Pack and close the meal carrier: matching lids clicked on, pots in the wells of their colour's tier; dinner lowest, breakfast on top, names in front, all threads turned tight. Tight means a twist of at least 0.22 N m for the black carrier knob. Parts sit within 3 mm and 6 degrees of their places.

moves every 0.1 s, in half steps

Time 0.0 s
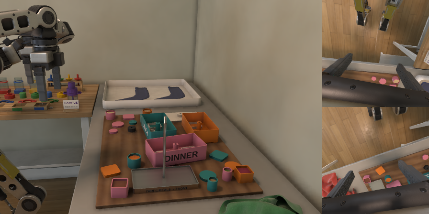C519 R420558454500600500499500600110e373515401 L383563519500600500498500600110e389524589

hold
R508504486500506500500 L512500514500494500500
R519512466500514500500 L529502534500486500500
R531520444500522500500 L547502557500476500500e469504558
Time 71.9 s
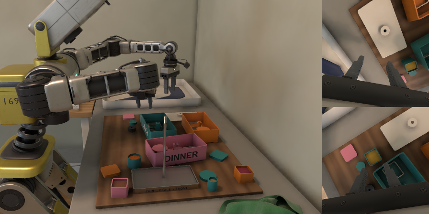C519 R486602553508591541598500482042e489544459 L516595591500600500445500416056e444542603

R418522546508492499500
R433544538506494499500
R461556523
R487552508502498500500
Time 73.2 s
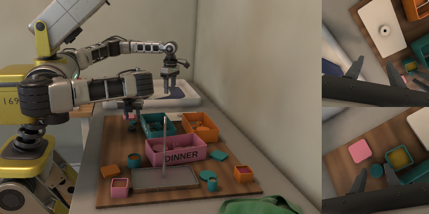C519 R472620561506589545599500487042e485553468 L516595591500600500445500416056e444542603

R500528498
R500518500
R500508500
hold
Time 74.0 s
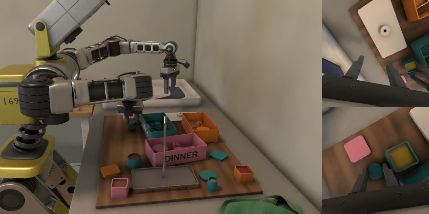C519 R471624561506589545599500487036e485555468 L516595591500600500445500416056e444542603

hold
hold
hold
R500472500
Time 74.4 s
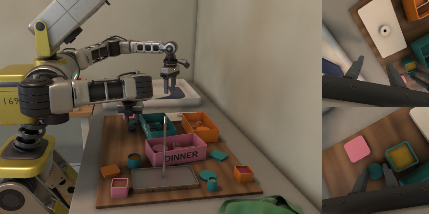C519 R472624560506589545599500487036e485555468 L516595591500600500445500416056e444542603

R500440500
R503414494500498500500
R508406483500496500500
R526428453500488500500
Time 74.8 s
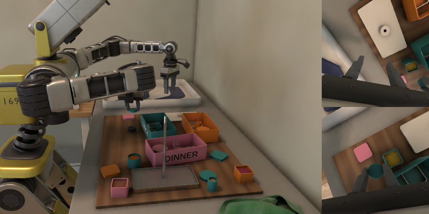C519 R473606558505589545599500490036e487547465 L516595591500600500445500416056e444542603

R542462425500480502500
R550486408500476502500
R551498404500476500500
R551502402498476500500e521508398
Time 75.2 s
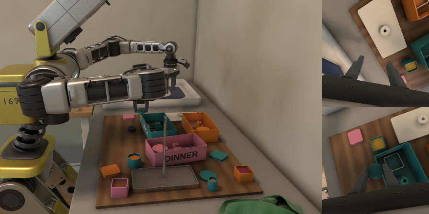C519 R484603538497589546600500507036e494546445 L516595591500600500445500416056e444542603

R553502402498474500500e513508399
R553502402500474500500
R553502402500476502500
R553500402498476502500
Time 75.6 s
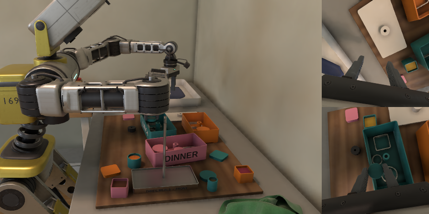C519 R495603517488589544597500525036e496549423 L516595591500600500445500416056e444542603

R551500404498474500500
R551502404500474500500
R553500402500476500500
R553500402500476500500
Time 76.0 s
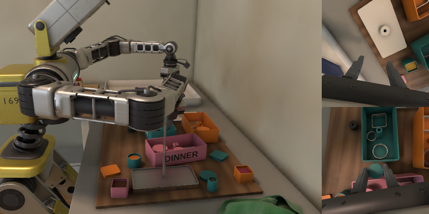C519 R505603499482589542592500540036e493552407 L516595591500600500445500416056e444542603

R553500402500474498500
R553502402498474500500
R553500402498476500500
R553500402500476500500
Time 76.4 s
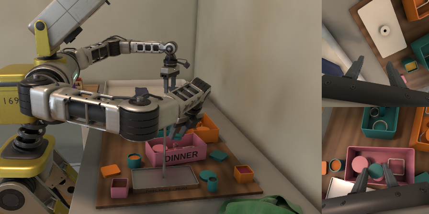C519 R517603478474589538583500556036e489554398 L516595591500600500445500416056e444542603

R553500402500474500500e492492483
R553500402500474500500
R553500404498474498500
R551502402498476498500 L500500500
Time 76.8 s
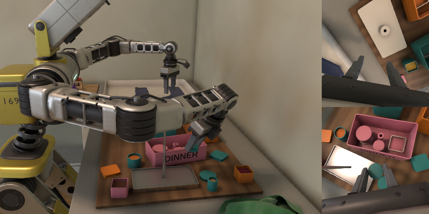C519 R529603454467589532570500572036e488553395 L516595591500600500445500416056e444542603

R548506407498476500500
R539516428500482500500
R526526455500488500500
R513520477
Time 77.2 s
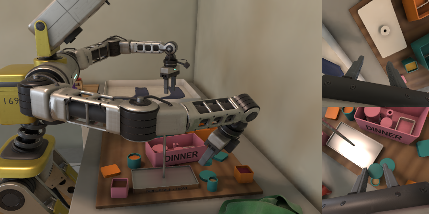C519 R537606440464589528561500579036e489554398 L516595591500600500445500416056e444542603

hold
R500500500498498498500
hold
R500500500500500500500
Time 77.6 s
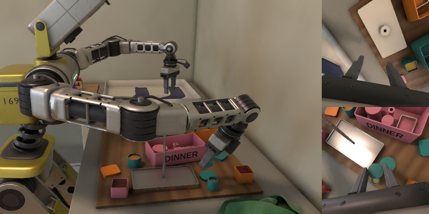C519 R537606440464589527560500580036e490555398 L516595591500600500445500416056e444542603

R502502498
R508514487
R515526474
R518530468
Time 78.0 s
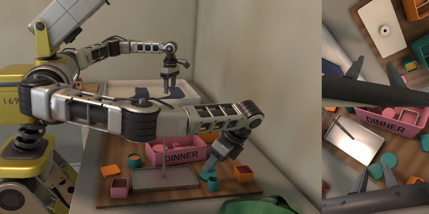C519 R539609437464589528561500580036e490556400 L516595591500600500445500416056e444542603

R518528472
R510524483
R503520494
R500518500
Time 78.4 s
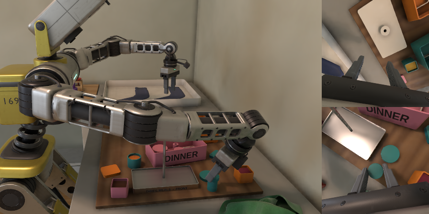C519 R541614433464589528561500580036e491558402 L516595591500600500445500416056e444542603

R500518500
R502512500
hold
R500504500
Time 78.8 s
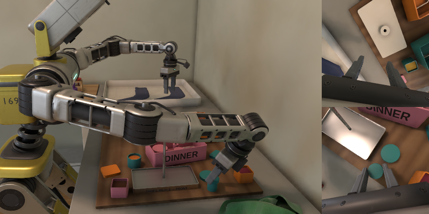C519 R541616433464589528560500580036e491559403 L516595591500600500445500416056e444542603

hold
hold
R500508500
R500512500
R498516498
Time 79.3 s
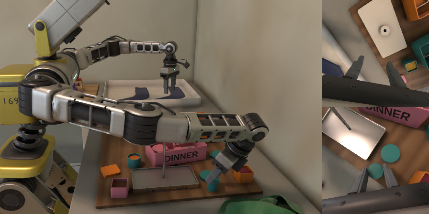C519 R541616433464589528560500580036e491559403 L516595591500600500445500416056e444542603

R498520498
hold
hold
hold
R500508500
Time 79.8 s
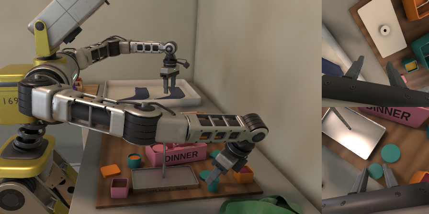C519 R541617433464589528560499580036e491559403 L515595591500600500445500416056e444542603

R500492500500500500500
R498468504
R495442511502498500500
R484426530500492500500
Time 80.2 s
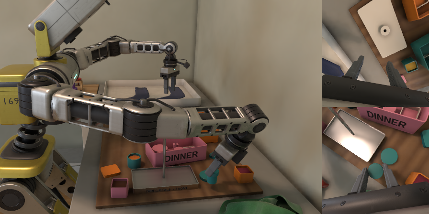C519 R540609435464589528559499580036e491557401 L516595591500600500445500416056e444542603

R473424551500488500500
R463442572500482500500
R455464587500480500500
R452484595500478502500e511490524
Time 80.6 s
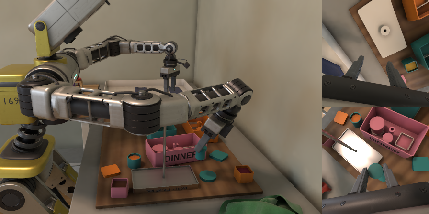C519 R532598451461589522548499588036e491552401 L516595591500600500445500416056e444542603

R451494597500478500500e512494534
R449500596500476500500e513500540
R450502594500476500500e514498548
R452500595502478500500
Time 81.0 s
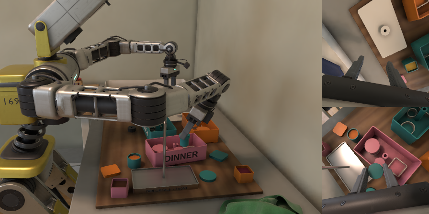C519 R521598471457589515532500595036e494551410 L516595591500600500445500416056e444542603

R451500597502478502500
R451498597500478502500
R452500595500478500500
R452500595500478498500
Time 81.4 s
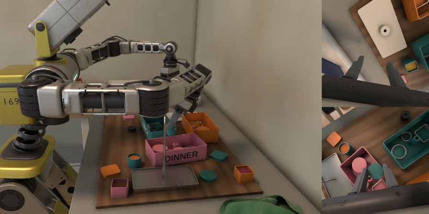C519 R510597492455589507516500599036e496551425 L516595591500600500445500416056e444542603

R452500595500476500500
R452500595500476500500
R452500595500478500500
R452500595502478500500
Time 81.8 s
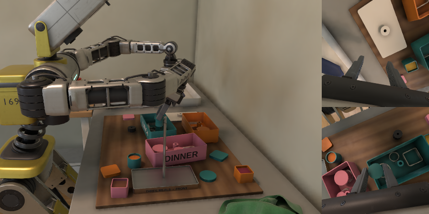C519 R499597512454589499499500600036e494551445 L516595591500600500445500416056e444542603

R454500591502480500500
R462500574500482500500
R473500555500486498500
R486500530
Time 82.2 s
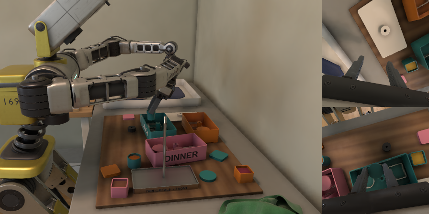C519 R492597526455589494487500599036e488551463 L516595591500600500445500416056e444542603

hold
hold
hold
hold
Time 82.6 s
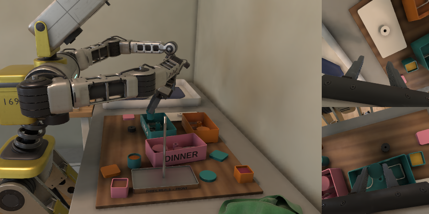C519 R492597527455589494487500599036e487550464 L516595591500600500445500416056e444542603

R502524500
R502548500
R502556500
R502550500
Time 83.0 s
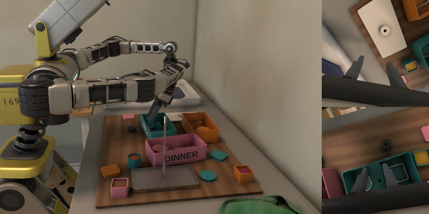C519 R492607527455589494487500599036e487555465 L516595591500600500445500416056e444542603

R502540500500500500500
R500528500
R500524500
R500524500
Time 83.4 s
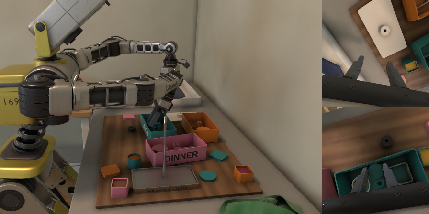C519 R492613527455589494487500599036e486558465 L516595591500600500445500416056e444542603

R500518500
hold
hold
hold
R500502500500500500510
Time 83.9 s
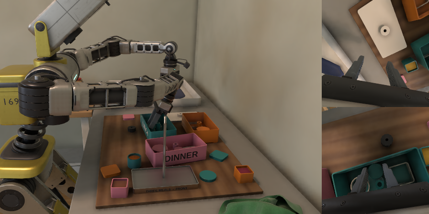C519 R492614527455589494487500599036e486559466 L516595591500600500445500416056e444542603

R500502500500500500509
hold
hold
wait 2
R505476493500500498500
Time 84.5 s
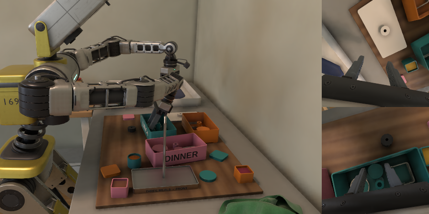C519 R492614527455589494487500599045e486560465 L516595591500600500445500416056e444542603

R512452481501500496500
R528444457501500490500
R541452435502500486526
R551470416502500482500e532462407
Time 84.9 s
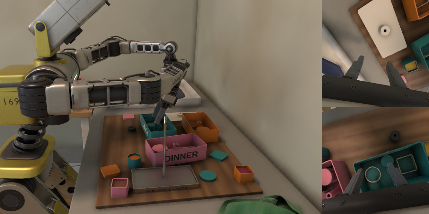C519 R499603517463593495487500599071e492553455 L516595591500600500445500416056e444542603

R554486410502500482500e526472407
R556496408503500480500
R558502407503500480500
R558502407503500480500
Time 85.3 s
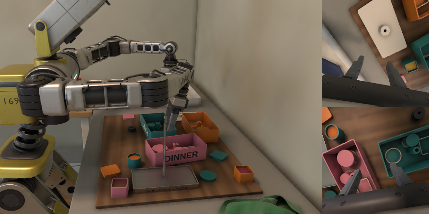C519 R512603497477597498487499599071e496548434 L516595591500600500445500416056e444542603

R556502408501500480500
R556500408501500480500
R556500408503500480500
R558500407503500480500
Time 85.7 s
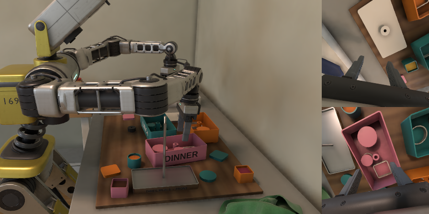C519 R524603477492600499487499599071e495547416 L516595591500600500445500416056e444542603

R558502407503500480500
R558504409503500480500
R556510410501500480500
R551526416500500482500
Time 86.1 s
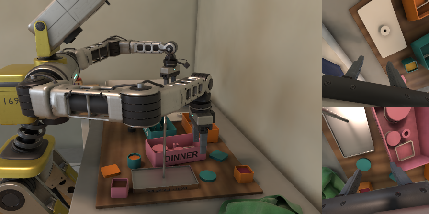C519 R536604458507600501487500599071e490547401 L516595591500600500445500416056e444542603

R546542427502500484500e478512453
R531550449502500488500
R515546474
R505530493
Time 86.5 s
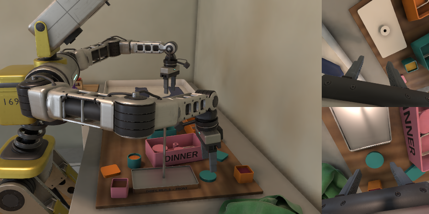C519 R542613449513599502486500599071e487551394 L516595591500600500445500416056e444542603

R502512498
hold
hold
R500512502
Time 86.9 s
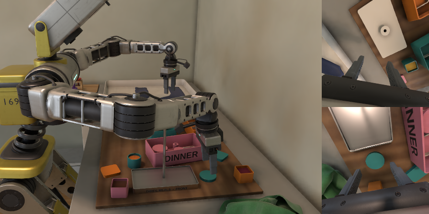C519 R542615448513599502486500599071e487551394 L516595591500600500445500416056e444542603

R500526502500500498500
R500532500
R498530500
R498530500
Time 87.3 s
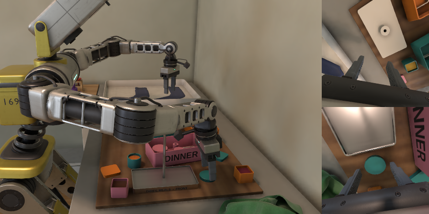C519 R542622448514599502487500599071e487554394 L516595591500600500445500416056e444542603

R500528502
R500518500
R500506500
hold
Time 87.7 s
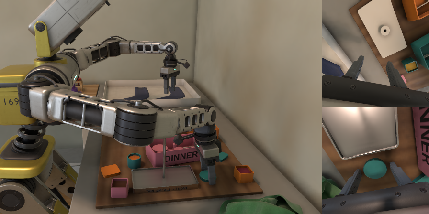C519 R542625449514599502486500599071e487556394 L516595591500600500445500416056e444542603

R500500500500500500460
R500500500500500500460
R500500500500500500460
R500500500500500500490
R500500500500500500490
R500500500500500500490
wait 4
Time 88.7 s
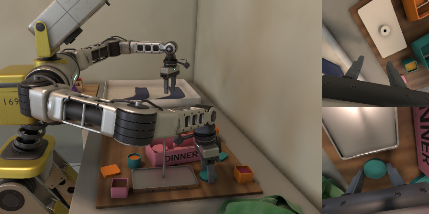C519 R542625448514599502486500599053e487556394 L516595591500600500445500416056e444542603

R500472502
R496442503500502500500
R485418510500506500500
R469414518500512502500
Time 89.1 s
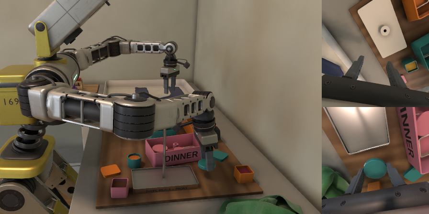C519 R539612450514599502490500599053e487551393 L516595591500600500445500416056e444542603

R447430534500522502500
R427454547500530500500
R413478551500534500500
R407494549500536500500
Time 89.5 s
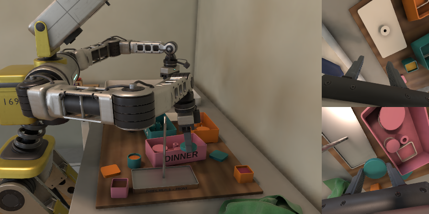C519 R526603458514599499508500600053e487546394 L516595591500600500445500416056e444542603

R404502542500538502500e508486517
R401502534500538502500e508490517
R398500523500538500500e505492509
R395502515502538500500
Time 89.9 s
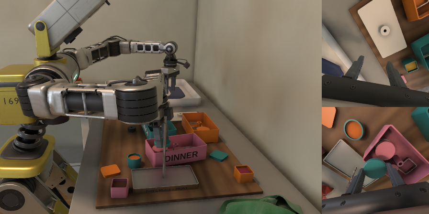C519 R502603466514599494538500592053e488544397 L516595591500600500445500416056e444542603

R395502505500538502500
R399506499500536502500
R422516498500528500500
R446522499500520500500
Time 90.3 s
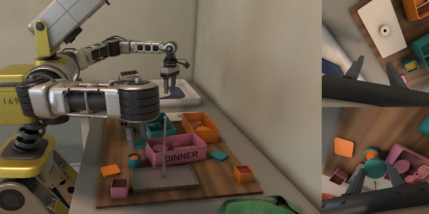C519 R484605466512599492557500582053e490544399 L516595591500600500445500416056e444542603

R472518498
hold
hold
hold
R502512502
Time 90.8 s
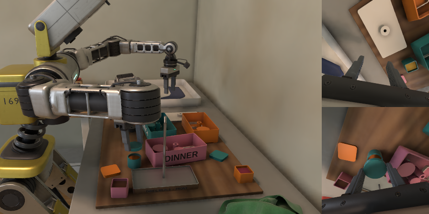C519 R481607466512599491560500580053e490545400 L516595591500600500445500416056e444542603

R500524500
R500530500
R500528500
R500522500
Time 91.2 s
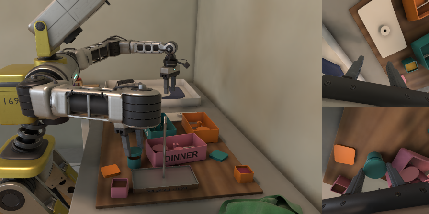C519 R481613466511599491560500580053e491549401 L516595591500600500445500416056e444542603

R500518500
R500518500
R500518500
R500512500
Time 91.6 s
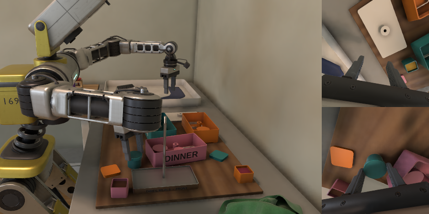C519 R481617466512599491560500580053e491551401 L516595591500600500445500416056e444542603

hold
hold
R500508500500500502500
R500512498
R500514498
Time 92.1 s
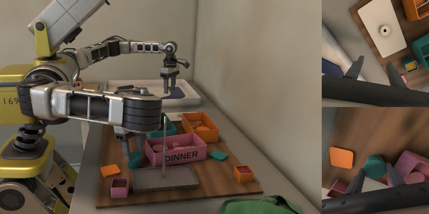C519 R481617466511599491560500580053e491551401 L516595591500600500445500416056e444542603

R498516498
hold
R498518500
hold
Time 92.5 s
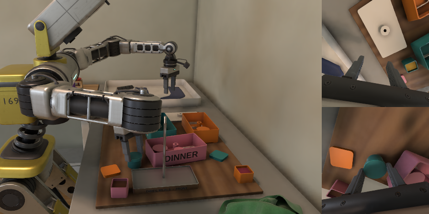C519 R481617466512599491560500580053e491551401 L516595591500600500445500416056e444542603

hold
R500506500e502496500
R500492500500500500500
R500468502
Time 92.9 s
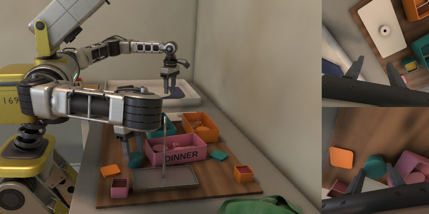C519 R481617466511599491560500580053e491550401 L516595591500600500445500416056e444541603

R499444508500502500500
R497426524500508500500
R495422542500516500500
R500442564500524500500
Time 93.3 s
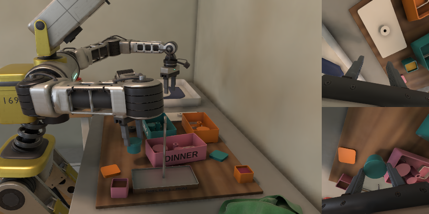C519 R480603470511599490565500576053e492543406 L516595591500600500445500416056e444541603

R508470580500530500500
R522488583500534500500e513484584
R534494579502536500500
R543496572502536500500
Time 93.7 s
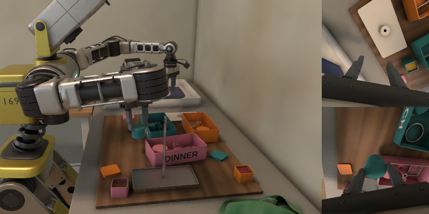C519 R484598487508599488582501558053e495539424 L516595591500600500445500416056e444542603

R548498569500534500500
R552500569500534498500
R554500567502536498500
R554500565502534498500
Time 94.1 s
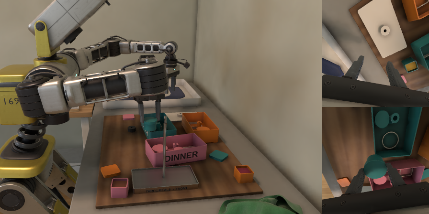C519 R493598501505599486593501538053e495540438 L516595591500600500445500416056e444542603

R553502561500532500500
R544502550500526500500
R534500537500520498500
R520500519
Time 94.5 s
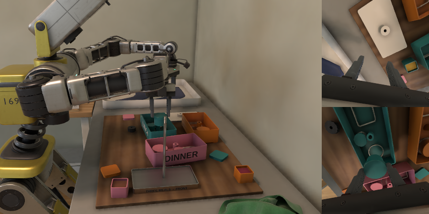C519 R504598513501599486599501515053e492541450 L516595591500600500445500416056e444542603

R507500505500504498500
hold
hold
hold
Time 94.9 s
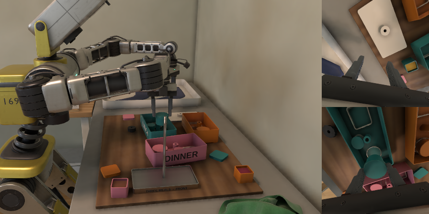C519 R505598514502599486599500513053e492541451 L516595591500600500445500416056e444542603

R498524500
R498548500502500500500
R498556500
R500550500
